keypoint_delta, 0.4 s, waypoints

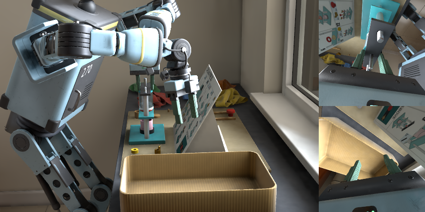R 73 441 1382, 14 98 -12, 66 0 75, 67. L -66 435 1765, -1 91 40, -100 0 -2, 39. Base. Camera 654, -1 28 96, 100 3 0

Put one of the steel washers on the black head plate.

R498502501504500504496500500 L500498500488500500512500500 B500500500
